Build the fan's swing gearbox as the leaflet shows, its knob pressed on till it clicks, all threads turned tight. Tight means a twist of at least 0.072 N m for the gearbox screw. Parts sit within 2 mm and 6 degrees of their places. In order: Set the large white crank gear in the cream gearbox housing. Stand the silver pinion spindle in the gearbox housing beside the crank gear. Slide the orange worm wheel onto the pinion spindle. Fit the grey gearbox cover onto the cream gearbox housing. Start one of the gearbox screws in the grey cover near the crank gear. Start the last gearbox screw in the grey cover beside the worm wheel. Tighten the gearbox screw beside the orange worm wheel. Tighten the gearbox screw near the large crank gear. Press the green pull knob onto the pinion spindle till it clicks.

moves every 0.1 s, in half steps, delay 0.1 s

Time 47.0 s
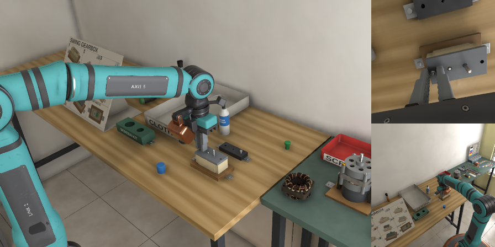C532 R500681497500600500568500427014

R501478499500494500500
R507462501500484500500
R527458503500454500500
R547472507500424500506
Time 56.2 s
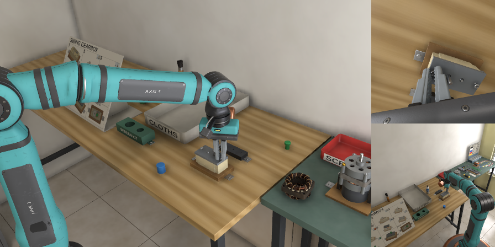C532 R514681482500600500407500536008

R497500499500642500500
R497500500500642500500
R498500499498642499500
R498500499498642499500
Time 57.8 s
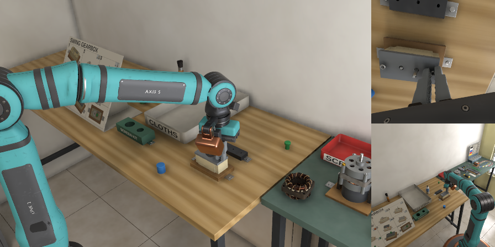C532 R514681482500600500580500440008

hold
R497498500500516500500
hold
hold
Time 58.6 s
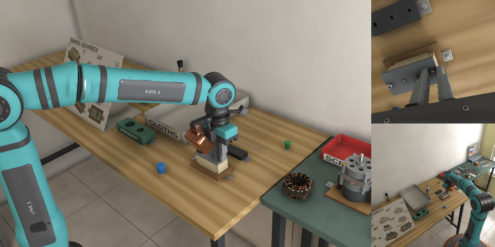C532 R514681482500600500566500425014

R499496501500362500500
R498496501500358500500
R498498501500358500500
R498498498500358500500
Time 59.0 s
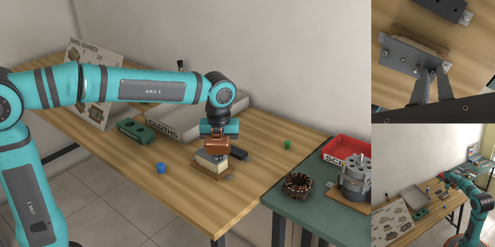C532 R514681482500600500600500495014

R498498498500358500500
R498498499501358498500
R498498499501358498500
R497498500501360498500
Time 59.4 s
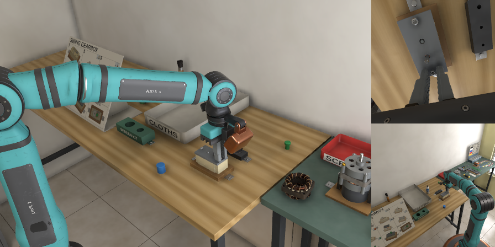C532 R515681482500600500571500571014

R497496500500360500500
R497498499500360500500
R498498501500358500500
R498498500500358500500
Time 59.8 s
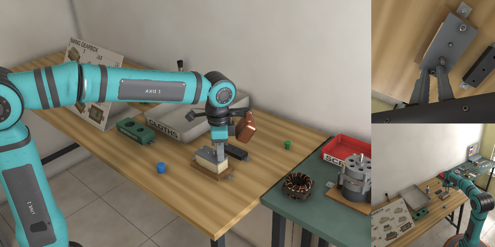C532 R514681482500600500496500600014

R498496500502358500500
R498496499502358501500
R498498499502358501500
R499498499500360500500
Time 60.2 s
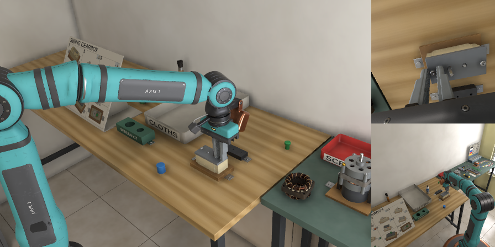C532 R514681482500600500424500565014

R497498499500360500500
R497498499502360499500
R498498500502358500500
R498498500500358500500
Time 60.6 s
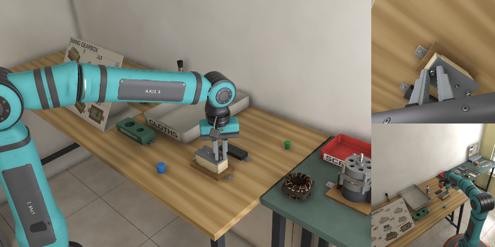C532 R514681482500600500401500488014

R498498500500358500500
R498498499500358500500
R498498499500360500500
R499496498500360500500
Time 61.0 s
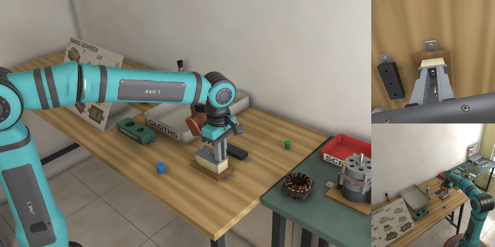C532 R514681482500600500442500418014

R498496501500366500500
R498498501500404500500
R498498500500448500500
hold
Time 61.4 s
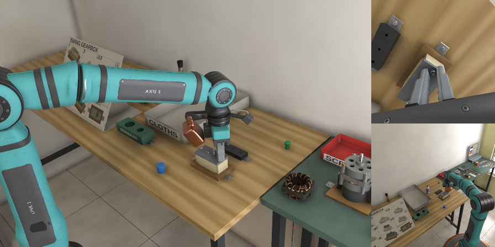C532 R514681482500600500508500400014

R498498500500498500486
R498498500
hold
hold
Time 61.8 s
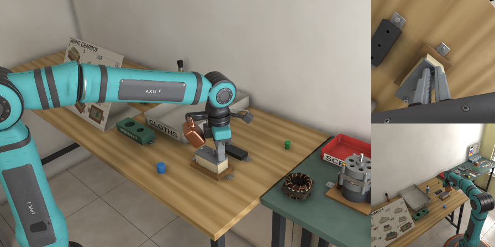C532 R514681482500600500511500401008

R498498500500508500500
R498498500500546500500
R498498500500590500500
R498498500500624500500
R498498500500636500500
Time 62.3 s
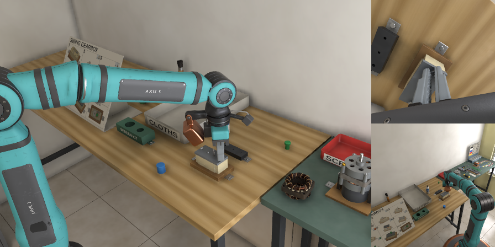C532 R514681482500600500490500401008

R498498501500640500500
R497498499500640500500
R497498500500642500500
R498498499500642500500
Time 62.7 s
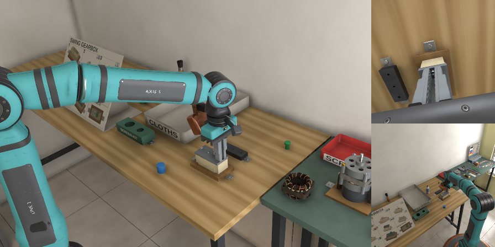C532 R514681482500600500421500439008

R498498499500642500500
R498498500500642500500
R498498500500640500500
R498498500500640500500
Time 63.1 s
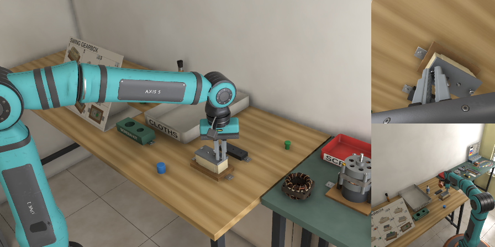C532 R514681482500600500404500527008

R498498501500640500500
R497498499500642500500
R497498500500642500500
R498498499500642500500
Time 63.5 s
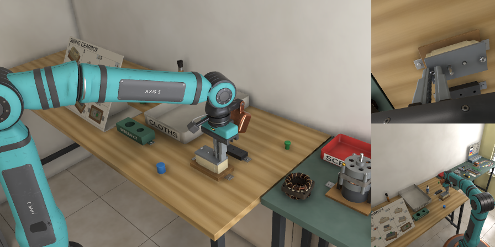C532 R514681482500600500445500584008

R498498499500642500500
R498498500498642500500
R498498500498642500500
R498498501498640501500
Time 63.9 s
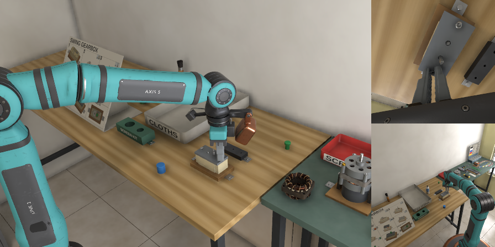C532 R514681482500600500535500594008

R497496499500640500500
R497496500500640500500
R497496500500642500500
R498496499500642500500
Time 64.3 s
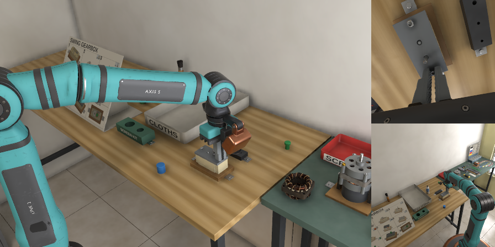C532 R514681482500600500588500547008

R498496499500642500500
R498496500500642500500
R498496500500642500500
R498496501500634500510
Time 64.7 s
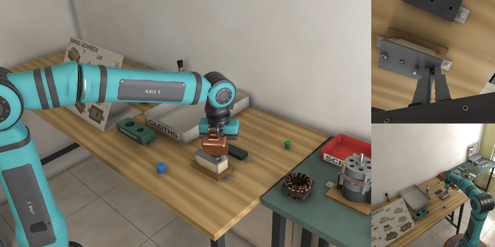C532 R514681482500600500594500467008

R497496499500594500506
R497496500501550501500
hold
hold
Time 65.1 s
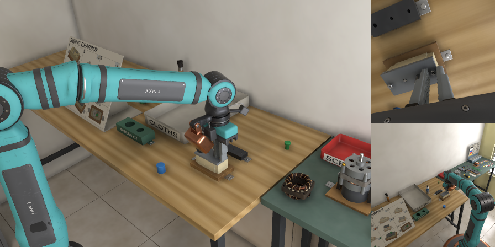C532 R514681482500600500558500419014

R498498499500500500500
hold
hold
R497498501500454500500
R497500501500408500500
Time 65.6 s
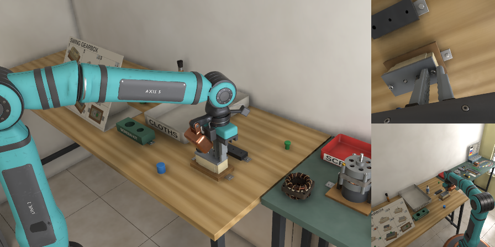C532 R514681482500600500557500418014

R497500500500370500500
R499500499501360499500
R499498498502360499500
R499496498500360500500
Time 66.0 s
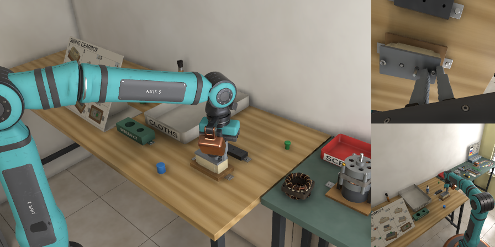C532 R514681482499600500597501475014

R498496500500358498500
R498498500500358498500
R498498501501358498500
R498498499500360500500
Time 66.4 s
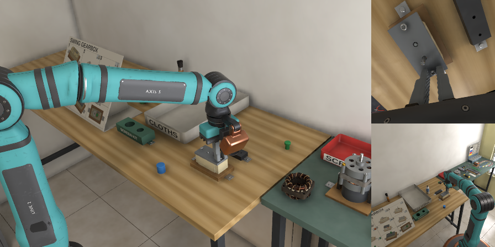C532 R514681482500600500584500554014

R497498500500358500500
R497498500500358500500
R497498499502358499500
R498496499502360499500
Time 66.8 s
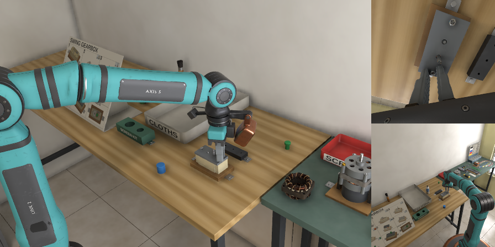C532 R514681482500600499516501599014

R498498500500360500500
R498498500500360500500
R498498499500358500500
R498498499500358500500
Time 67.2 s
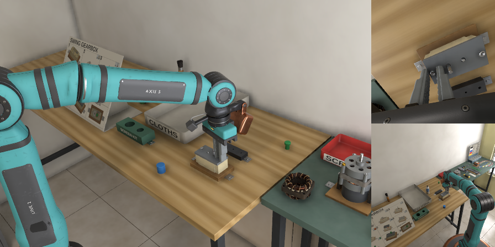C532 R514681482500600500431500572014

R499496499500358500500
R498498501500358500500
R498496501502358499500
R498498500502360500500
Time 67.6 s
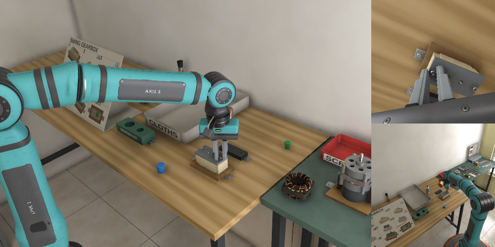C532 R514681482500600500400500498014

R498498498500360500500
R498498500500360500500
R498498499499358502500
R498496499500358500500
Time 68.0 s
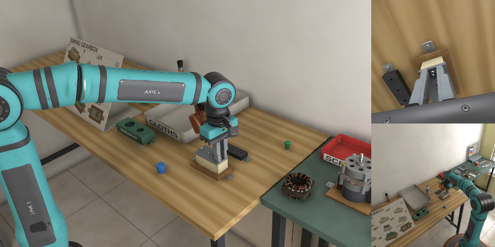C532 R514681482500600500434500425014

R499498499500358500500
R497498499500366500500
R498498501500404500500
hold
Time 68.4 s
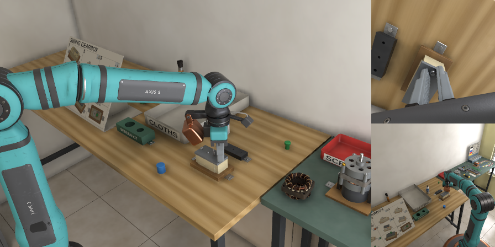C532 R514681482500600500504500400014

hold
R498498500500498500486
hold
hold
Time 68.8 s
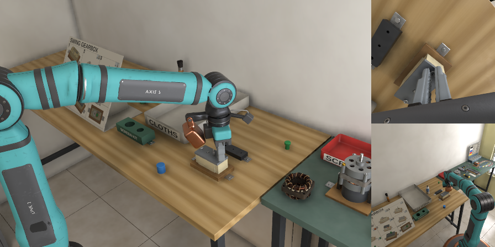C532 R515681482500600500511501401008

hold
R498498500500508500500
R498498500500546500500
R498498500498590500500
R498498500498624500500
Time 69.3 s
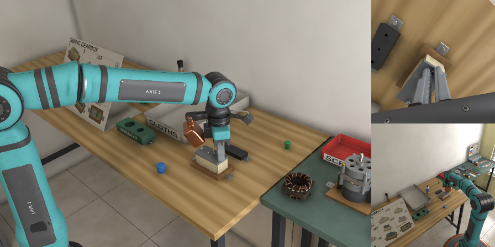C532 R515681482500600500490500401008

R498498500500636500500
R498498501500640500500
R497498499502642499500
R497498500500642500500
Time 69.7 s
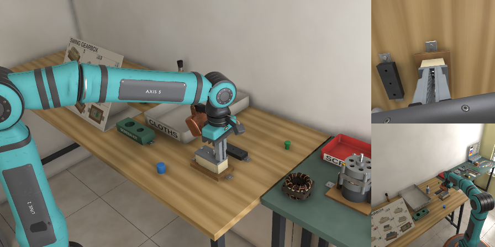C532 R514681482500600500428500431008

R497498500501642498500
R498498499500640500500
R498498500500640500500
R498498500500642500500
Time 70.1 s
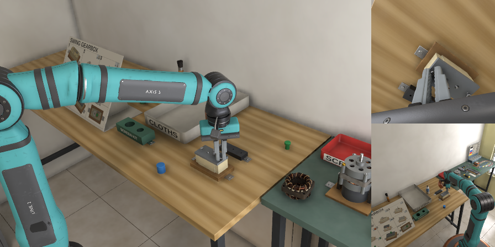C532 R514681482500600500400500506008

R498498500500642498500
R498496501499642498500
R498496501499640498500
R500496500499640499500
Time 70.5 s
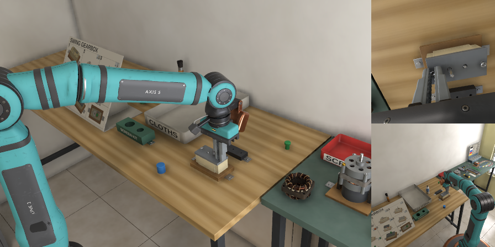C532 R514681482500600500437500578008

R498496499500642500500
R498496499500642500500
R498496500500642500500
R498496500498640500500
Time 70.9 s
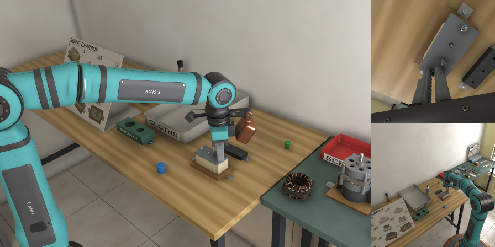C532 R514681482500600500515500599008

R500496500498642501500
R499496498498642501500
R499496498500642500500
R498496499500640500500
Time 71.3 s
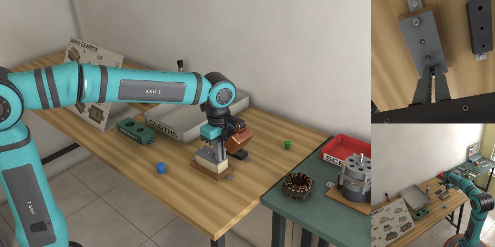C532 R514682482500600500583500556008

R498496499500640500500
R498496499498642499500
R498496500498642500500
R498496498498642500500
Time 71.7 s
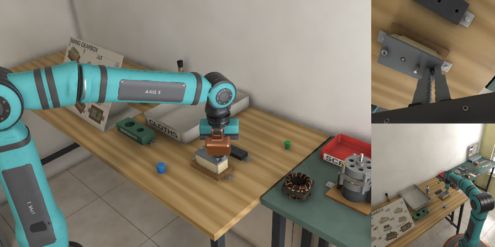C532 R514682482500600500597500477008

R497496499500634500510
R497496499500596500506
hold
hold
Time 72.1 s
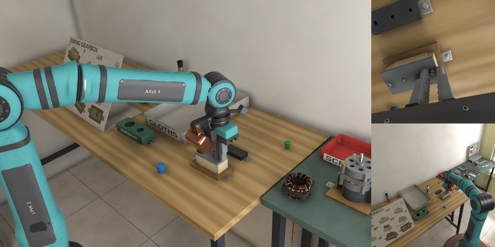C532 R514681482500600500559500419014

hold
hold
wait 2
R498498499500454500500
R498498499500408500500
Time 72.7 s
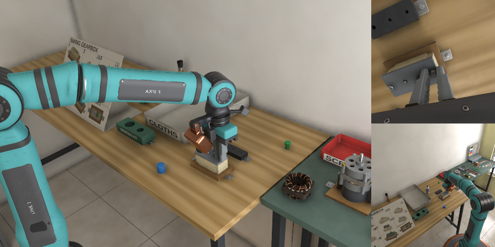C532 R514681482500600500557500418014

R498498499500372500500
R499498501500362500500
R498498501500360500500
R498498501500358500500
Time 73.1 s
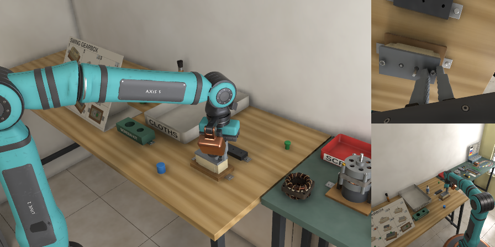C532 R515681482500600500597500475014

R498498498500358500500
R498496498502358500500
R498498499500358500500
R498498499500358500500
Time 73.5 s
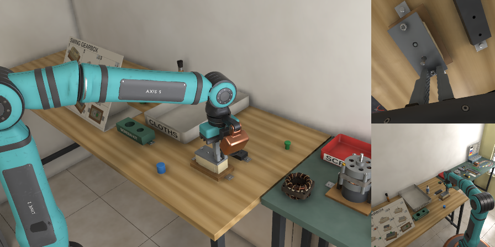C532 R515681482499600500584501554014

R497498500501358498500
R497498500502360499500
R497496499502360499500
R498498501500360500500
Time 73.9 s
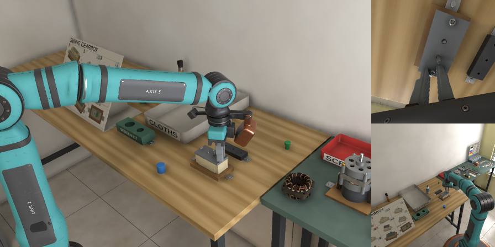C532 R514681482500600500517500599014

R498496500500358500500
R498498500500358500500
R498498499500358500500
R498498499500360500500
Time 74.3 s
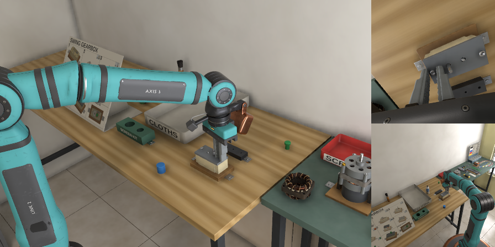C532 R514681482500600500439500579014

R499498499500360500500
R497498499501358502500
R497498499503358501500
R498498500502358500500
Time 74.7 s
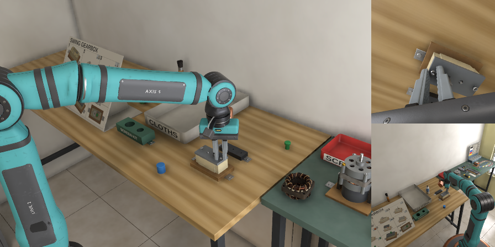C532 R514681482500600500400500508014

R498496500500360500500
R498496500500360500500
R498496499500358500500
R498498499500358500500
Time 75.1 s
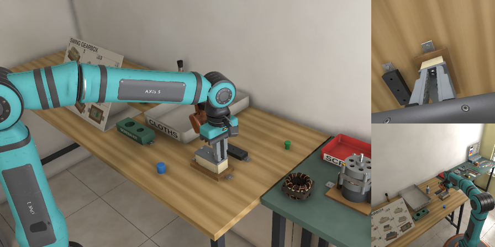C532 R514681482500600500426500433014

R497498500500358500500
R498498501500366500500
R498498501500404500500
hold
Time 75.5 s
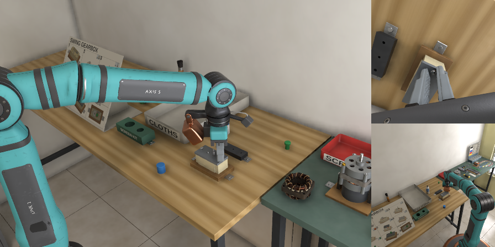C532 R514681482500600500498500400014

hold
R498498500500498500486
hold
hold
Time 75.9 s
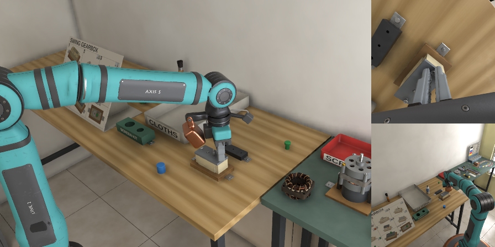C532 R514681482500600500511500401008

hold
R498498500500508500500
R498498500500546500500
R498498500500590500500
R498498500500624500500
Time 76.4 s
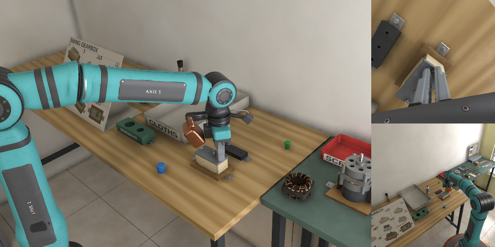C532 R514681482500600500505500400008

R498498500500636500500
R498498501500640500500
R498498501499642498500
R497498500499642498500
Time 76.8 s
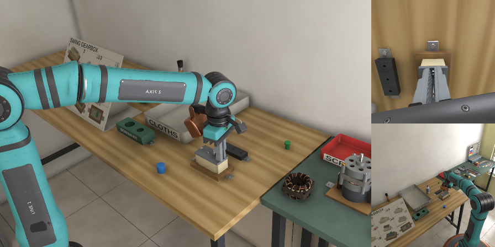C532 R514681482500600500435500424008

R498498499500642500500
R498498499500640500500
R498498500500640500500
R498498500500642498500
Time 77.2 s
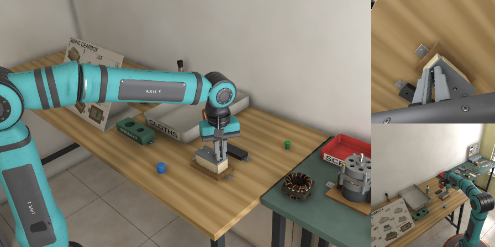C532 R514681482500600500400500496008

R498498500500642498500
R498498501499642498500
R498498501500640500500
R500498500500642500500
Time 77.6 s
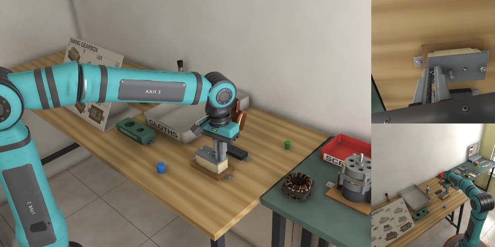C532 R514681482500600500430500571008

R498498499500642500500
R498498499498642499500
R498498500498640500500
R498496500498640500500
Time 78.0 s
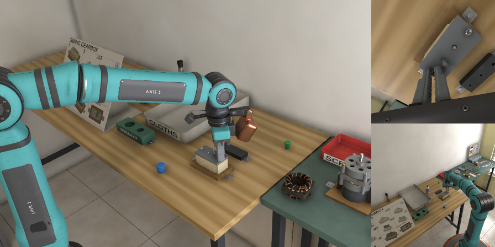C532 R514681482500600500505500600008

R498496501500642500500
R498496501500642500500
R499496498500642500500
R498496499500640500500
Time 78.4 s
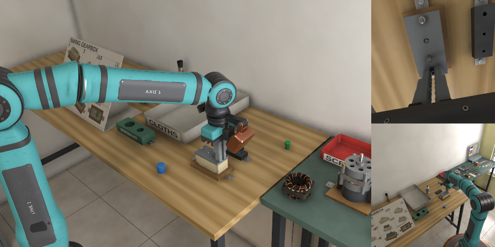C532 R514681482500600500577500564008

R498496499500640500500
R498496499498642499500
R498496500498642500500
R498496500500642500500
